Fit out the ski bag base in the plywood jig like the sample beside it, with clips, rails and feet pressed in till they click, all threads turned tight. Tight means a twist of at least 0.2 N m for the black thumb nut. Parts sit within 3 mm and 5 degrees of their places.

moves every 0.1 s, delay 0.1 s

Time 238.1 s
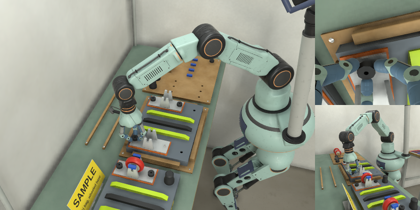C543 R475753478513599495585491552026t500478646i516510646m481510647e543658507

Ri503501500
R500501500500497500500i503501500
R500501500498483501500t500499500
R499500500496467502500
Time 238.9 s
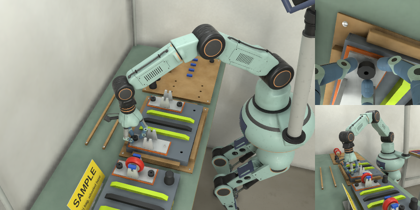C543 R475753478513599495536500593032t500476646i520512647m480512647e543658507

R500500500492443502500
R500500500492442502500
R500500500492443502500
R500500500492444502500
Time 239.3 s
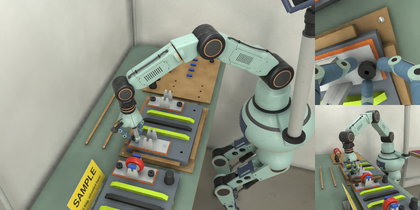C543 R475753478513599495452510587032t500476646i520512647m480512647e543658507

R500500500492442502500
R500500500492443502500
R500500500492442502500
R500500500492443503500
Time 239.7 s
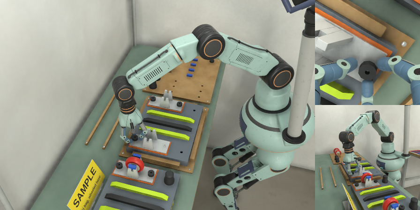C543 R475753478513599495403514519032t500476646i520512647m480512647e543659507

R500500500493444503500
R500500500493443502500
R500500500492443502500
R499500500492443502500
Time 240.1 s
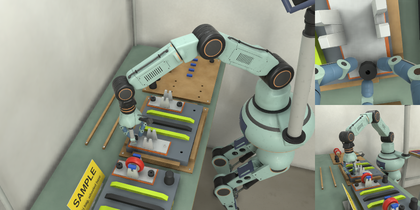C543 R475753478513599495422507437032t500476646i520512647m480512647e543659507

R500500500493443502500
R500500499493444502500
R500500500492442502500
R500500500492443502500
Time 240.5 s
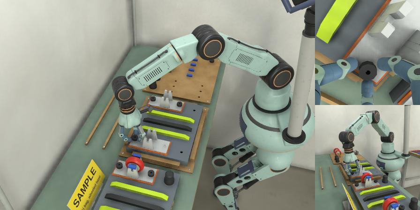C543 R475753477514599495497496400032t500476646i520512647m480512647e543659507

R500500500492442502500
R500500500492442503500
R500500500492443503500
R501500500493446502500
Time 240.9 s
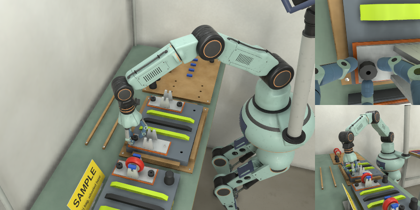C543 R475753477514599495574487435032t500476646i520512647m480512647e543659507

R500500500494453502500
R500500500495463502500
R500500500497479501500
R500500500499493500500
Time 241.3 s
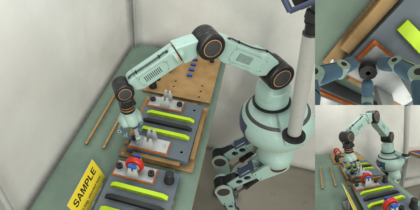C543 R475753477513599495599487500032t500476646i520512647m480512647e543659507

hold
hold
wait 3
R500501500
hold
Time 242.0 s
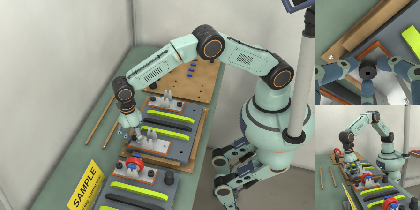C543 R475753477513599495599487506032t500476646i520512647m480512647e543659507

hold
hold
Rt500505500i496497500m506497499
hold
Rt500505500i496497500m505497500
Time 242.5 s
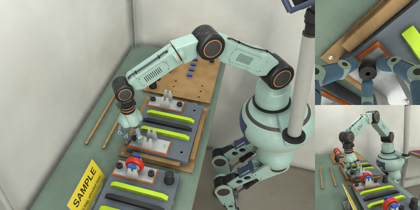C543 R475754477513599495599487506027t500478646i519511647m482510647e543659507

Rt500505500i495498500m501500500
Rt500499500i498499500
Rt500505497i492496496m509495495
Rt500510495i487492492m515491492
Rt500512495i486492492m516491492
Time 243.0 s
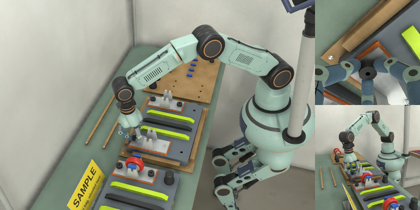C543 R475754477514599495599487506021t500481646i516509647m484509646e543659507

R500499500501509500500
R500499500504525499500
R500499500506540498500m514491492
R500499500507550498500
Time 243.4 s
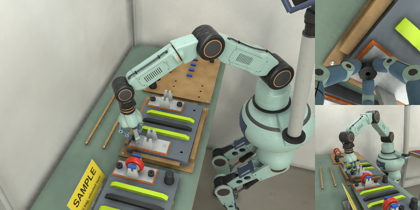C543 R475754477514599496597486480020t500482646i516507646m485510646e543659507

R500500501507556498500i484495492m514489492
R500499501508557498500t500512494i482494490m516488490
R500499501508558498500t500514493i480493489m517487489
R500499500508557498500t500515493i479492488m518486489
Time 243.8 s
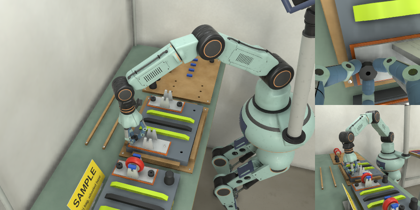C543 R475754478513599496550489414019t500482646i516507646m486510646e543659507

R500499500508557497500i478492488
R500499500508557497500m517486489
R501499500508558497500
R501499500508557498500
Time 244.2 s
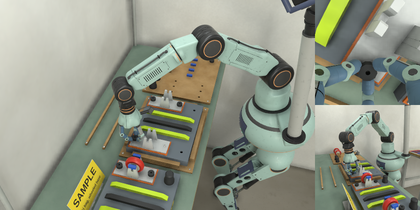C543 R475754478513599495467500406019t500482646i516507646m486509645e543659507

R501499500508557498500
R501499500508557497500t500516492i478494488m516487490
R500499500507557497500
R500499500507557497500
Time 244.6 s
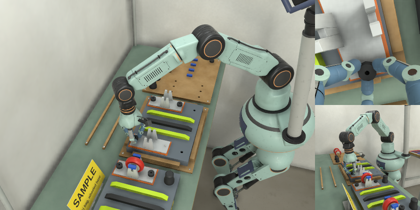C543 R475754477513599496407511465019t500481647i516507646m486508645e543659507

R500499500508557497500
R500499500508558497500
R500499500508557498500t500517491i481493490m519491490
R500499501508557498500i483491490
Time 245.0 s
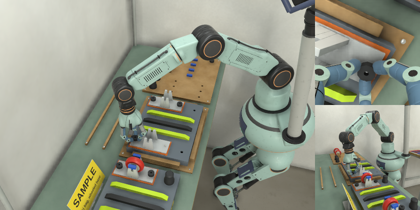C543 R475754477513599495414514548019t500481647i513509645m483505646e543659507

R500499500508558498500
R500499500507558497500i484490491m522493489
R500499500507557497500
R500499500508557498500i485489491m523492488
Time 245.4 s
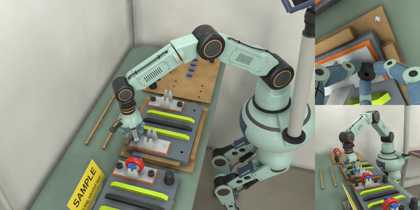C543 R475754477513599495482507598019t500482646i513509645m483506647e543659507

R500499500508557498500
R500499500508558498500
R500499500507552498500
R500499500505542498500
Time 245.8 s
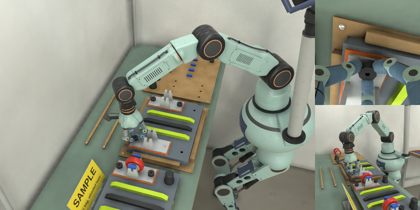C543 R475754477513599496562495578019t500483646i515508645m484509647e543659507

R500499500504529499500i482491490m520487487
R500499500502513499500t500512494i484493492m517488489
Rt500509496i486496494m514489492
hold
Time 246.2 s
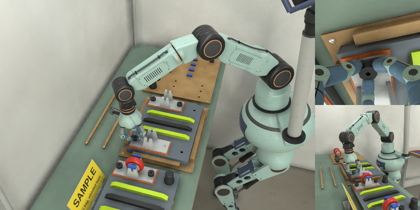C543 R475754477514599496585491552019t500483646i516508646m485510647e543659507

Rm514489491
Rm515490491
Rt500507497i490495496m512492494
Rt500503499i497498499m504498498
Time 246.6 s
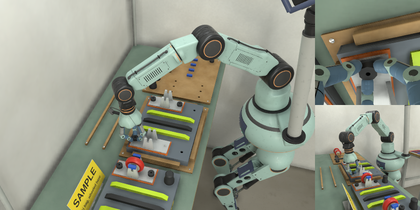C543 R475754477514599496585491552020t500482646i516509646m484509647e543659507

Rt500499500i501500500m499501500
R500500500t500497500i503501500m497502500
Rt500496500i503502500m496502500
hold
Ri502501500m497502500
Rt500499500i502501500m499501499
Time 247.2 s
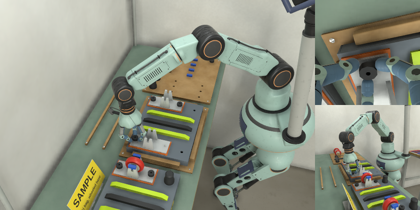C543 R475754477514599496585491552028t500478646i519511647m480512648e543659507

R500500500500497501500t500499500
R500500500498483501500t500499500
R500500500495467501500
R500500500493455502500
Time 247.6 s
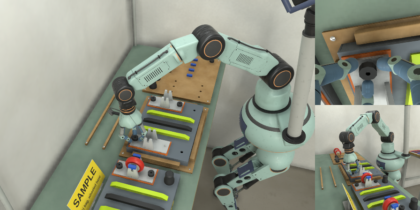C543 R475754477513599496579492561031t500477646i521512647m479512647e543659507

R501500500492447502500
R501500500492443502500
R500500501492442502500t500499500
R500500501492443502500
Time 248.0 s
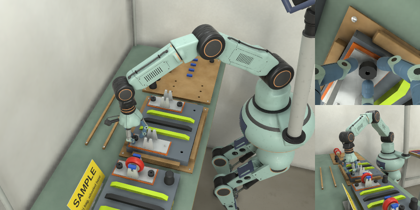C543 R476754477514599495515503599032t500477646i521512647m479512647e543659507

R500500500492443503500
R500500500492443503500
R500500500493443502500
R500500500493443502500
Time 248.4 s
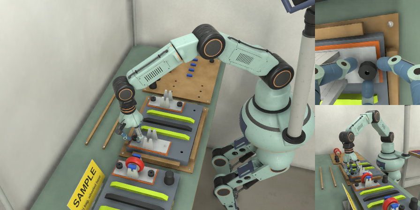C543 R476754478513599495434513574032t500476646i521512647m479513647e543658507

R500500500492443502500
R500500500492443502500
R500500500492443502500
R500500500492443502500
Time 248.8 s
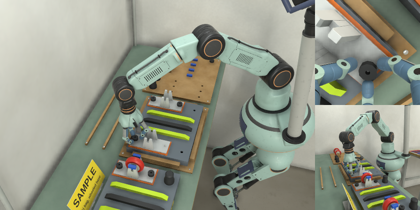C543 R476754478513599495401513497032t500476646i521512647m479513647e543659507

R499500500493443502500
R500500500493443502500
R500500500492442502500
R500500500492442502500
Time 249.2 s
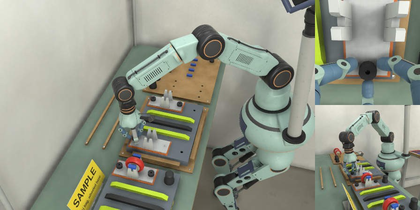C543 R476754478514599496437505422032t500476646i521512647m479513647e543659507

R500500500492442503500
R500500500492442503500
R500500500493443502500
R500500500493442502500
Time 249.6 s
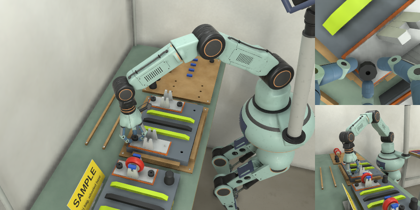C543 R475754478513599495519493402032t500476646i521512647m479513647e543658507

R500500500492443502500
R500500500492443502500
R500500500492445502500
R500500500493451502500
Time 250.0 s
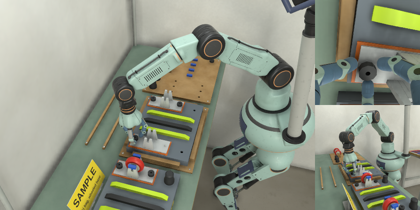C543 R476754478513599495586486452032t500476646i521512647m479513647e543659507

R500500500495463502500
R500500500497479501500
hold
hold
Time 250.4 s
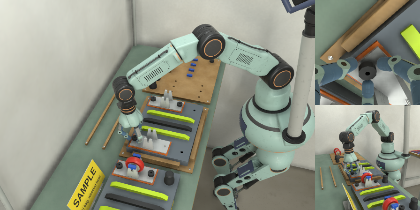C543 R476754478513599495599487506032t500476646i521512647m479513647e543658507

hold
Rt500504500i496498500m504497500
hold
Rt500504500i496498500m504497500
Rt500504500i495497500m504497500
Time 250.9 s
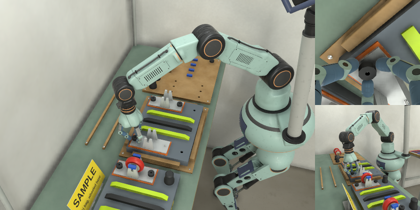C543 R476754478513599495599487507026t500479646i518510647m482511647e543659507

Rt500504501m500500499
Rt500499500i499499499m502499499
Rt500505497i492495495m510494495
Rt500510494i486492491m516491492
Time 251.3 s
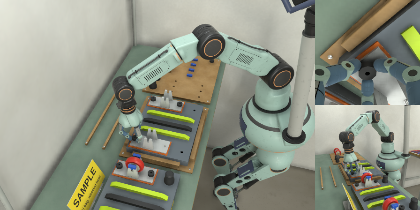C543 R476754478513599495599487506023t500481647i516509647m482510647e543658507

R500500500501508500500t500511495i486492492
R500499500504523499500
R500499500506537499500m514491493
R500499500506547498500
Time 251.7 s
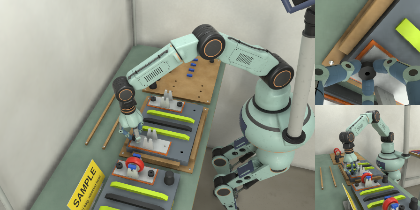C543 R476754478513599496598486483020t500482646i515508646m485510646e543659507

R500499500507552498500i486493493
R500500500507553498500t500512495i483492491m514490492
R500499500507554498500t500513494i481491490m516488491
R500499501507554497500t500515493i479490488m517487490
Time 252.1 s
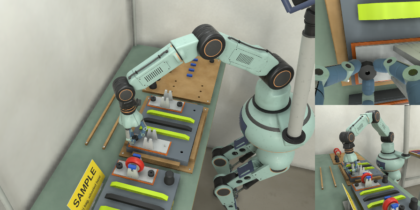C543 R476754477513599495557489419020t500482646i516508646m485510646e543658507

R500500500508554497500
R500499500508553497500
R500499500507553497500
R500499501507554498500t500513493i483492490m513489492
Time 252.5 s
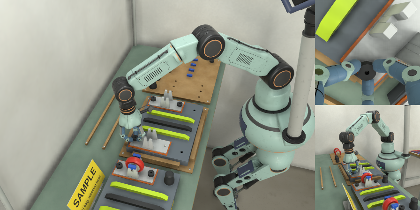C543 R475754477514599495480498402019t500481646i515508646m486509646e543659507

R501499501507553498500t500514493i482492489m514489492
R501499500507553497500t500515492i481491488m515488491
R501499500506549497500t500516492i480491488
R501499500505540498500
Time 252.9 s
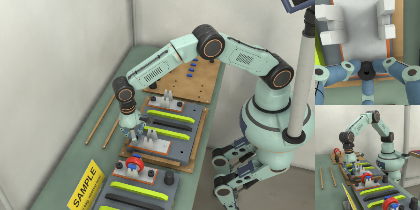C543 R475754477513599495416508447019t500481646i515507646m486509645e543659507

R501499500505533498500m515487491
R501499500504530498500
R500499500504529498500
R500499500503529498500
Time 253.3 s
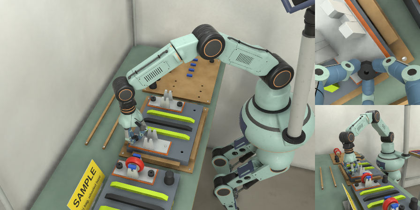C543 R475754478513599495401513494019t500481647i516506646m486509645e543658507

R500499499503529498500t500517491i479494488m513486491
R500499499504528498500
R500499499503525499500
R500499500502518499500
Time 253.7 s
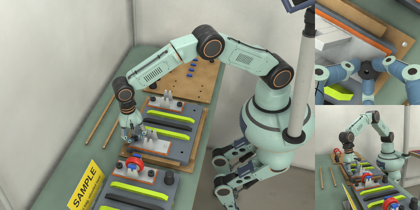C543 R475754477513599495407514535019t500481647i516505646m486509645e543659507

R500499500501512499500i477496489m512485492
R500499500501510499500
R499499500501510499500
R500500500500497500500
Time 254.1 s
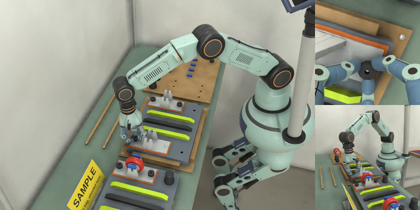C543 R476754477513599494416514552019t500481646i517505646m487509645e543659507

Rt501517491i476498489m511484491
hold
hold
hold
R500500501500504500500
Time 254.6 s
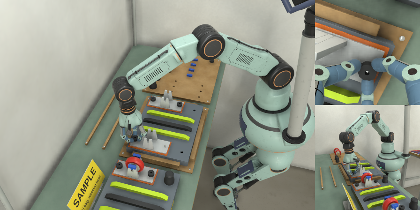C543 R475754477513599495413514548019t500482646i516506646m485508646e543659507

R500500501501508499500
R500500501501510499500
R500500500501510499500t501517491i476499489m512483491
R501500501501510500500
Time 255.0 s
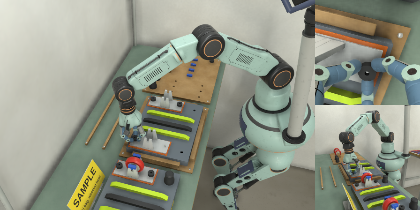C543 R475754477513599495419514557019t500482646i515505645m485509646e543659507

R501500501501509500500t501516492m513482490
R501500501501509499500
R501500500501509499500
R501500500501510499500t501515492i476501489m513481489
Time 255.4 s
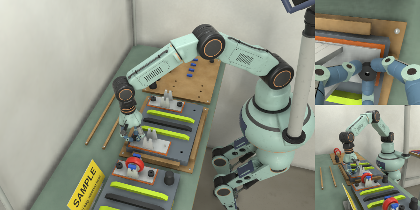C543 R475754477513599495427513567018t500483645i516505645m485510646e543658507

R501500501501510499500
R500500501501507499500t501514492i475503489m513480489
R501500501501505500500
R501500501500504500500
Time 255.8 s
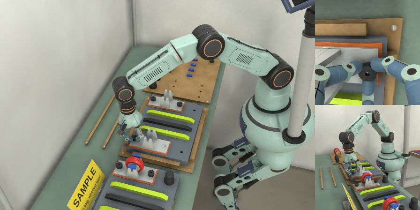C543 R475754477513599495435513575018t500484645i515505645m485510646e543659507

R501500501500504499500
R501500501501504499500t501514493m513479489
R501500501501504500500
R501500501500504500500
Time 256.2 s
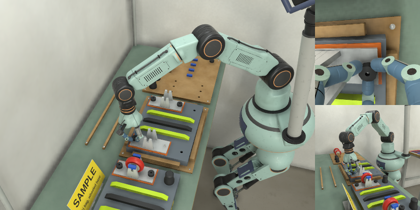C543 R475754477513599495438512578018t500484645i515505645m484510646e543659507

R501500501500504499500
R501500501500504499500
R501500501500504500500
R501500501501504500500
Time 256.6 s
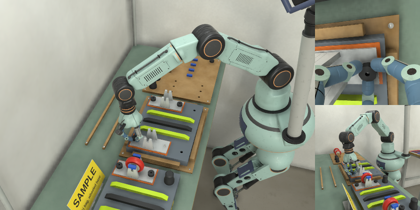C543 R475754477513599494442512580018t500484645i515505645m484510647e543658507

R501500501501504499500t501514492m513478488
R501500501500504499500
R501500501500504500500
R500500500500500500500
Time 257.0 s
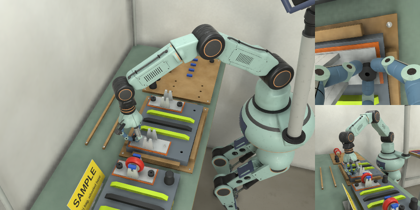C543 R475754477513599494446512583018t500484645i515505645m484510647e543658507

hold
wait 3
Rt501513493i479500490m515482488
Rt500506497i490501496m507492496
Rt500499500i500501500m499500500
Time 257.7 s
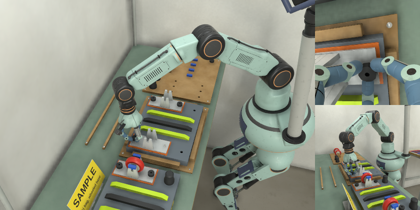C543 R475754477513599495444512582018t500484645i515504645m484510647e543659507

Rt500497500i502502500m498501500
Rt500496500i503503500m496501500
hold
Rt500499500
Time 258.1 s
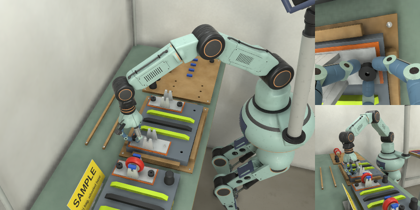C543 R475754477513599495445512583025t500480645i518506645m481512647e543659507

Ri502502500m498500500
Rt500499501i502503501m499500500
Rt500498501i501504501
Rt500497501
Ri500502501
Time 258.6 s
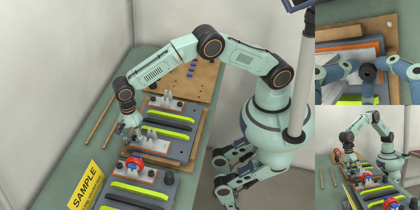C543 R475754477513599494445512583030t500478646i520510646m479512647e543659507

hold
R500499500t500498500i502502500m499500500
R500491500
R500480500
R501477502500499500500
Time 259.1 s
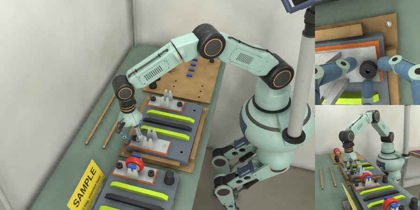C543 R475751477513599494445512583034t500475646i522512646m479512647e543658507

R503479504500498500500
R508481512500493500500
R514479521500486500500
R521479533499479501500
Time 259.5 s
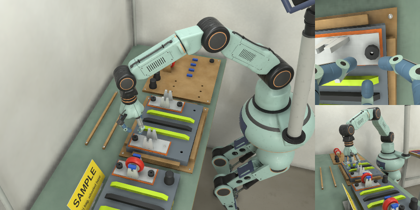C543 R478742481513599495439512578034t500475646i522513646m479512647e546652509

R527482542499474501500
R530487546499472501500
R531491547499472500500
R532493549499472500500
